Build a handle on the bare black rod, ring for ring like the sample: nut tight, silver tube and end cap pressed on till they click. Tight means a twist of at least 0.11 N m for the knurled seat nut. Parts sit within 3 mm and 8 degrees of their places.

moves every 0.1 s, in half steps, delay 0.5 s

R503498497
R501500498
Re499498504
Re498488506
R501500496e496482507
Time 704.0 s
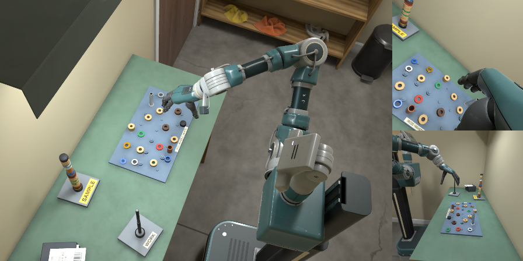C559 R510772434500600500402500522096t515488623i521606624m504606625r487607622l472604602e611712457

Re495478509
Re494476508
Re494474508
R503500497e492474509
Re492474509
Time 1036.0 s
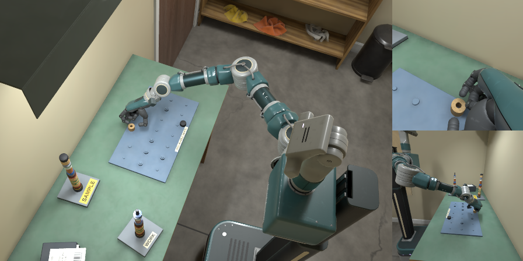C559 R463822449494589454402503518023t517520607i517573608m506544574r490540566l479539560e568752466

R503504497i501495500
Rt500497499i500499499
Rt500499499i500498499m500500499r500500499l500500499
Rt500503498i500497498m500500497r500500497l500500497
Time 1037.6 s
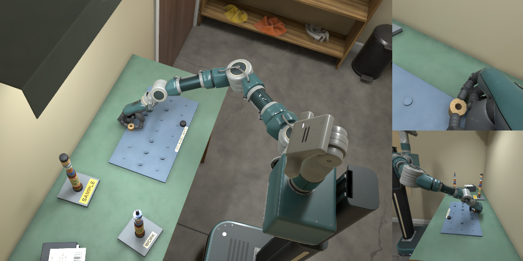C559 R460828450493591460402500518013t517527607i517565608m506544567r491540559l479540554e564753464

R501456496502498501500
R503446490500496500500r500502499
R507434467500494500500
R510430441500494500500e509458508
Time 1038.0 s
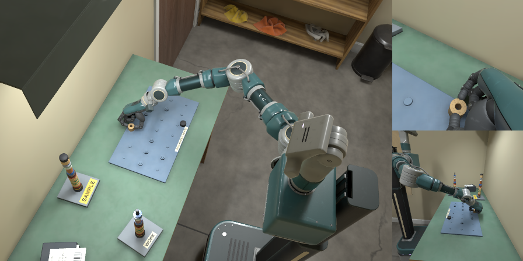C559 R460827450493591460402500518013t517527607i517565608m506544564r491541557l479541552e564753464

R515432419500492500500
R518438410500492500500
R519442406500492500500
R517442405500492500500
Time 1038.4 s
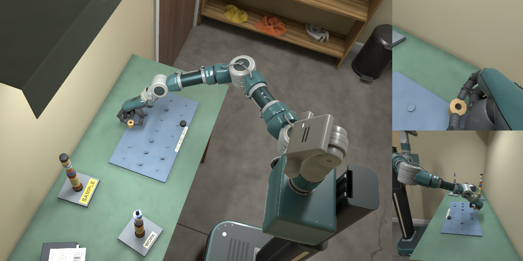C559 R460818449493591460401500516013t517527607i517565608m506545563r490542556l478542551e566749466

R517440405500492500500e491468495
R517440405498492499500e485468493
R517442405498494499500e484472492
R518442403500494500500e481470489
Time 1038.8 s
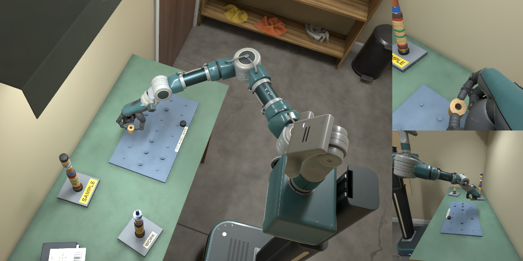C559 R463805432495591460401499511013t517527607i517565608m506545563r490543556l478541551e568741467

R518442403500492500500
R517440405500492500500
R517442405500492500500
R519442406500492500500
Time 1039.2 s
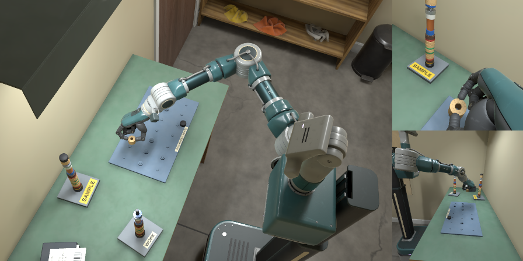C559 R466792413497591459400500506013t517527607i517565608m506545563r490543556l478541551e566734466

R519442406500492500500e463466472
R517442405500492500500e460462467
R517442405500492500500e460458461
R517446405498492499500
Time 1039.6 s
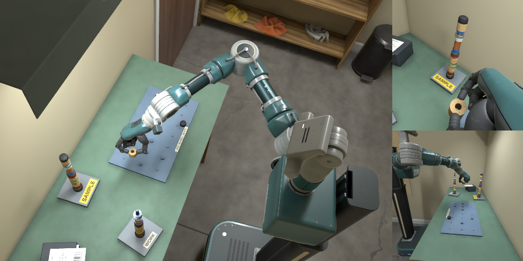C559 R469780393499591459400499501013t517527607i517565608m506545563r490543556l478541551e561728463

R520458402500492500500
R520474402500492500500
R516486415500494500500
R511494434500496500500e468484460
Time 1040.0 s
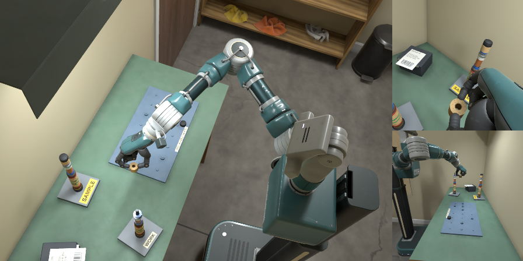C559 R473769374502591460400500495013t517527607i517565608m506545563r490543556l478541551e553721457

R509498458
R506500477
hold
hold
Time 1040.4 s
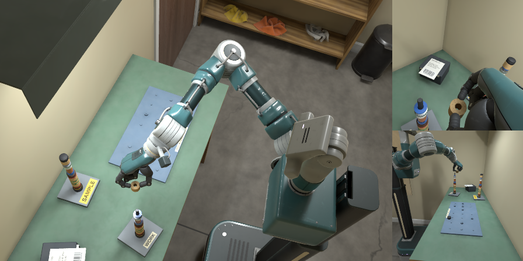C559 R476761354504591460401500489013t517527607i517565608m506545563r490543556l478541551e544714448

hold
hold
hold
hold
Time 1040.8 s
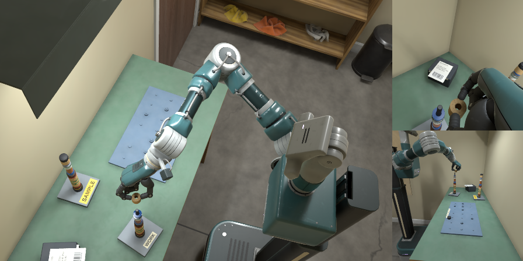C559 R477761346505591460401500488013t517527607i517565608m506545563r490543556l478541551e539712442

R503502497
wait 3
R504500483500500503500
R506500468502500504500
R506502458503500505500
R505504463
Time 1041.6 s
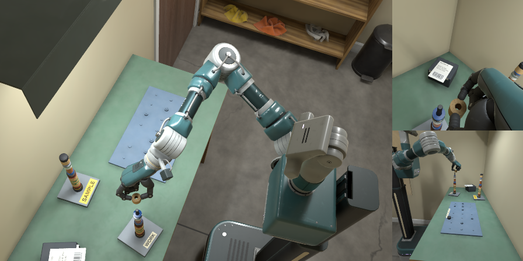C559 R477761346505591460401500488013t517527607i517565608m506545563r490543556l478541551e539712442

R504508477500500503500
R502512491
R501512498
R503510497
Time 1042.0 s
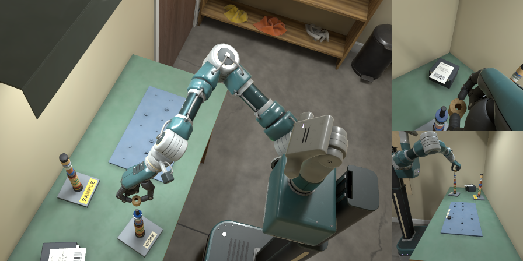C559 R478761344503592460401499488013t517527607i517565608m506545563r490543556l478541551e537712440

R503506497
hold
hold
hold
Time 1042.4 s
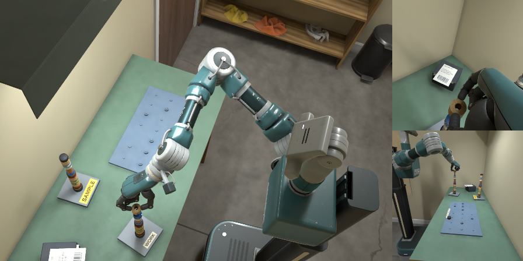C559 R478763339502592461401497488013t517527607i517565608m506545563r490543556l478541551e534712437

R501506498
R501514498e498502499
R503522497
R503524497
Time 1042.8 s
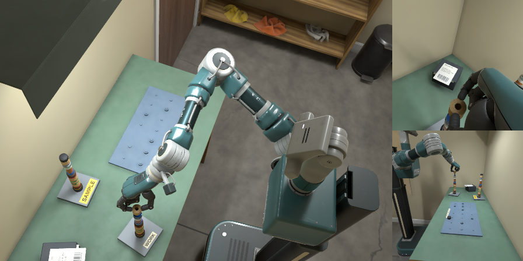C559 R478764339501592461401497488013t517527607i517565608m506545563r490543556l478541551e534713437

R503522497
R503518497t499504498i501494498
R501510496t500501499i501498499
Rt500499500i500501500
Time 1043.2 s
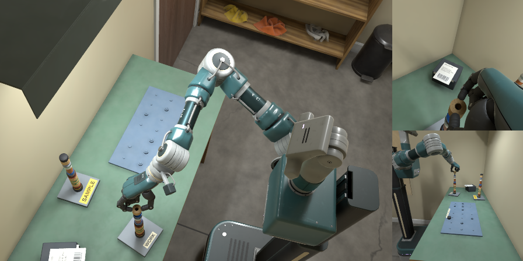C559 R478766339502592461401497488013t517527607i517565608m506545563r490543556l478541551e534713437

Rt500498500
Rt500497500i500502500
R501500498t500497500i500502500
Rt499496500i499504500
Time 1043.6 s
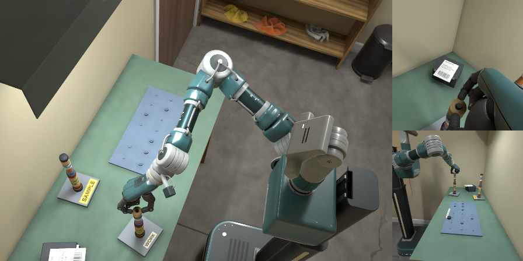C559 R478770339501592461401497488013t517527607i517565608m506545563r490543556l478541551e533715437

Rt500498500i499504500m500499504r500499504l500500502
Rm500500506l500499503
Ri500501499m500500506r500498507l501498506
Rt500501500m500500506
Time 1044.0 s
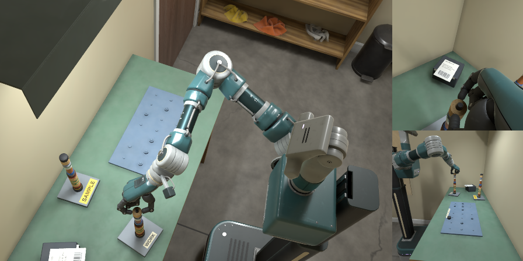C559 R478771339501592461401497488016t517525607i517567608m506545563r490543556l478541551e533715437

Rm500499505r500501503l500500503
Rm500499504r500500502l500500502
Rr500500502l500500502
hold
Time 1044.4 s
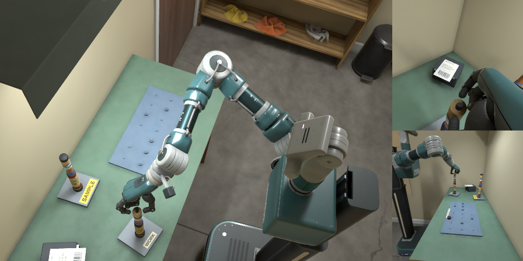C559 R478771339501592461401497488021t517522607i517571608m506544566r490542559l478541553e533715437

R501500498r500499501
R501494511r500499501
R498488527t500498500i500502500
R499484551500502500500
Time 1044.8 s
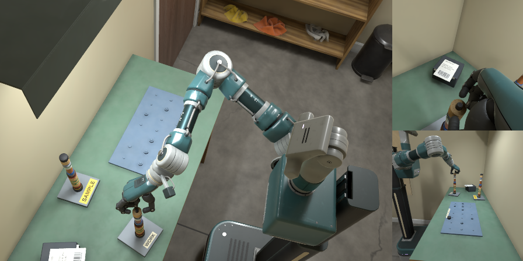C559 R478771339501592461401497488020t517522607i517571607m506543573r490541564l478540558e533715437

R502488569500504500500e544498550
R515510585500514500500e553508558
R530534592500522500500e560522563
R538548595500526500500e565534565
R540550596500528500500e569536561
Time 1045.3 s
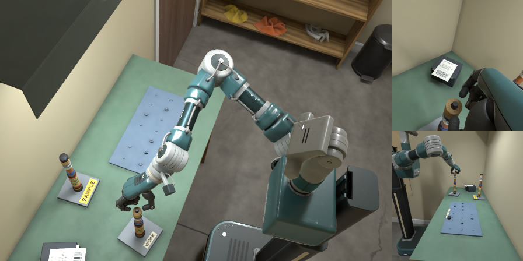C559 R478770342501592461401497488020t517522607i517572607m506543574r490540566l479540559e535715439

R538550595500528497500
R540550593500528497500
R538550595501528498500
R540550596500528500500
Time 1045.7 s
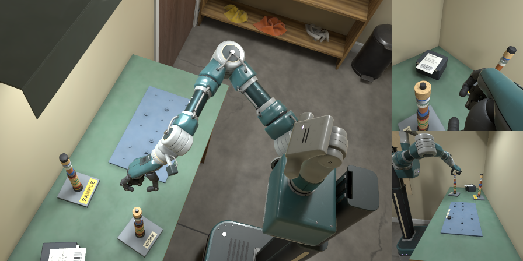C559 R480772359498592460400496498022t517521607i517573607m506543574r490540566l479540559e546717451

R538550595500526500500e593536536
R538550595500528500500e592528530
R540548593500528497500e593530523
R538548595500528497500e591528516
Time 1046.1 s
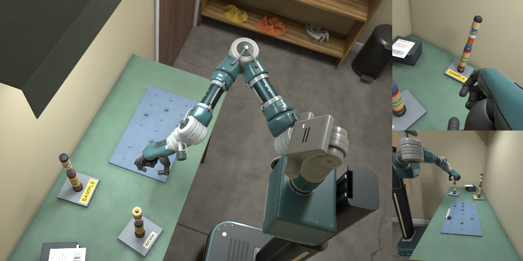C559 R488782380490592461402497518022t517521607i517573607m506543574r490540566l479540559e561725463

R538550595500528500500
R538548595500528500500
R540550596501528498500
R538550595501528498500
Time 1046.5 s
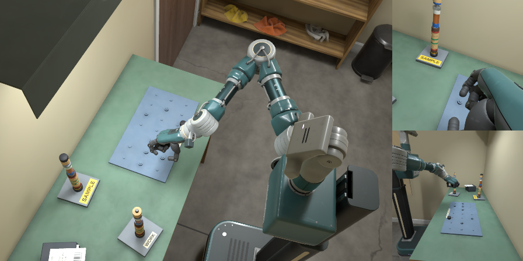C559 R496793400483591463407497537022t517521607i517573607m506543574r490540566l479540559e580733471

R537550593500528500500
R537552593498528499500
R536554588498526499500
R532554577500524500500
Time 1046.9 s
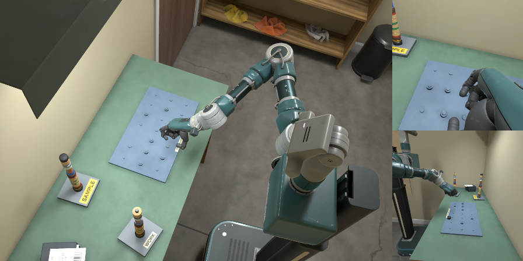C559 R504803421476591467417498555022t517521607i517573607m506543574r490540566l479540559e599739473

R524544556500520500500
R515530536501514498500
R509514518
R505504504
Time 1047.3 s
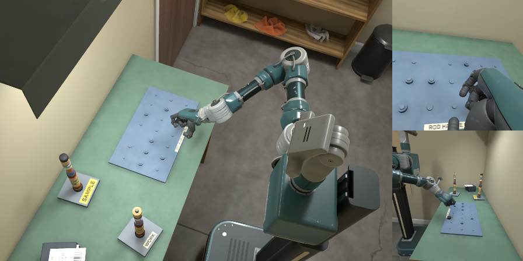C559 R512814441471591471429500571022t517521607i517573607m506543574r490540566l479540559e613741472

hold
hold
hold
hold
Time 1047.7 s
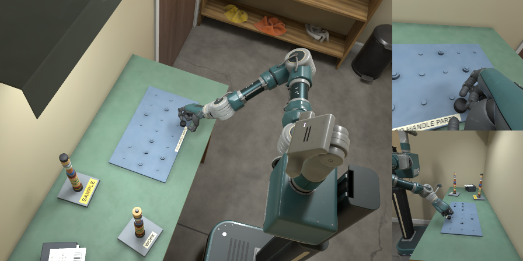C559 R517823454467591475440500580022t517521607i517573607m506543574r490540566l479540559e616741471

R500498497
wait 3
R496502505
R491508511
R488516514
R491520511t500503500i500497500
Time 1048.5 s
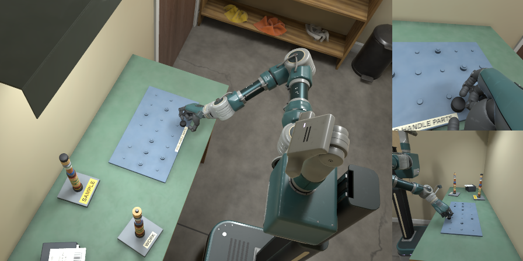C559 R517824455468591476441500581022t517521607i517573607m506543574r490540566l479540559e616741471

R495520506t500505500i501492500
R499516502i500495500
R501510498i500495500
Ri500496500
Rt500502499
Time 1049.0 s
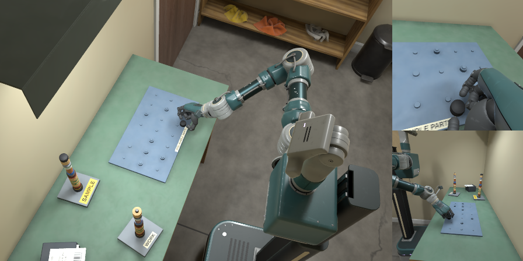C559 R515826457468591476441500581022t517521607i517573607m506543574r490540566l479540559e614741471

Rt500503500
Rt500500499
Rt501503498i501496498m500500498r500501498l500500499
Rt501505498i501494497m500500497r500500497l500500497
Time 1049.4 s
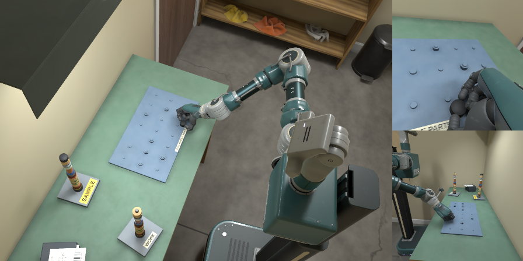C559 R514830458468591476441500581014t517526607i517567608m506543574r490540566l479540559e611742472

Rm500500497l501500497
R500496497t499506498i501492497m500500497r500500497
R500486497m500500497r500500497l501501498
R501474498m500500497r500500497l500500498
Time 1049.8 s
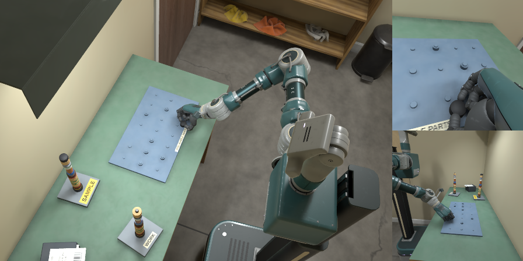C559 R514830458468591476441500581013t517526607i517565608m506543574r490540566l479540559e611742472

R503460497499494502500t500506497m500500497r500500497l500500498
R499448492499490502500m500500497r500500497l500500498
R490438468500484500500
R481434442500478500500m500500497r500501498l500501498
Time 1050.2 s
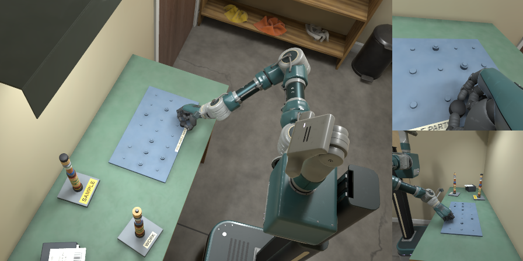C559 R514830458468591476441500581012t518527607i518565608m506543570r490540563l479540556e611742472

R474438421500476500500
R472444412500476500500
R472448406500476500500m500501499r499501499l500501499
R472448406500476500500
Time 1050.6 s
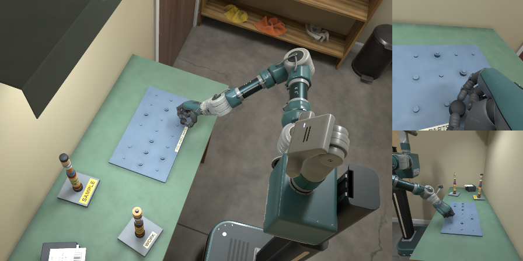C559 R514822458468591474438500579012t517527607i517564608m506543566r491540559l479540554e616741471

R470446405500474500500
R469446406500474500500m500501500r500502499
R470448405500476500500
R472448406500476500500
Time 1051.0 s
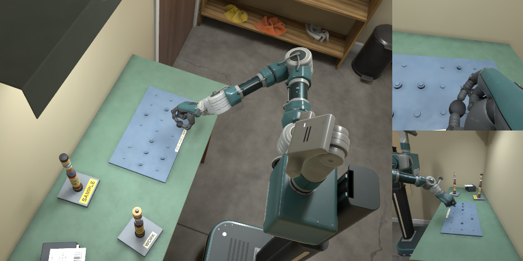C559 R509809443473591470426500567012t518527607i517564608m506543564r491541557l479541552e614740471

R472448406499476502500
R470448408499476502500
R470446408500476500500e416452482
R472448406500476500500e414444475
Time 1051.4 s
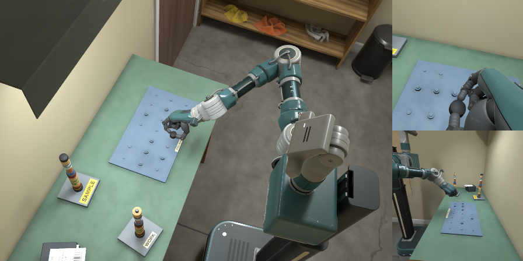C559 R503798424479591466415500553012t518527607i517564608m506545563r490542556l478542551e602740473

R470446405502476501500
R472448406500476500500
R470446408500476500500
R472448406499476502500
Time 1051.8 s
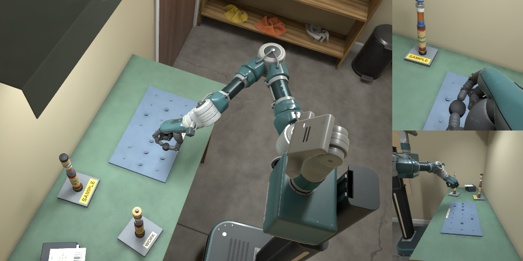C559 R497788405485591462407500538012t518527607i517564608m506545563r490543556l478542551e586738472

R470450405499476502500e428464453
R470452405500476500500e430462447
R471462403500478500500e431470442
R471474403499478502500e433484439
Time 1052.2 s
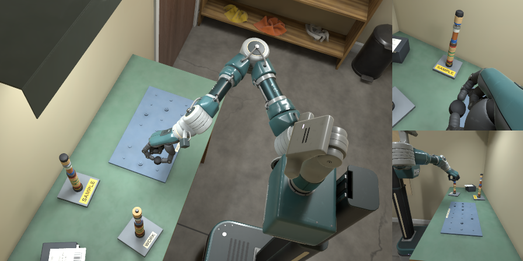C559 R489775383493592460402500519012t518527607i517564608m506545563r490543556l478542551e563726464

R476488417499482502500
R483498436500486500500
R491498461499492502500
R495498478499496502500
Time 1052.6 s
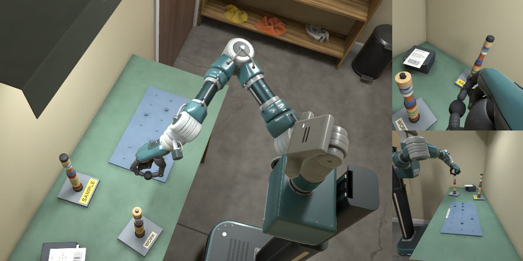C559 R484766366499592460400500503012t518527607i517564608m506545563r490543556l478542551e551720456

hold
hold
hold
hold
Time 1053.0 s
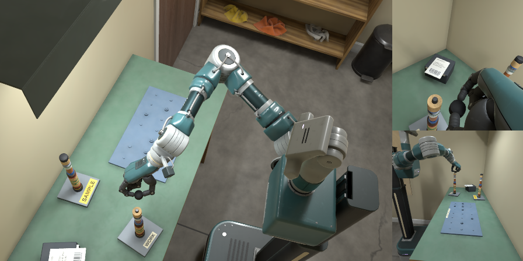C559 R478763349505591460401500490012t518527607i517564608m506545563r490543556l478542551e539718445

Rt499505497i502492496
hold
R504500498
hold
hold
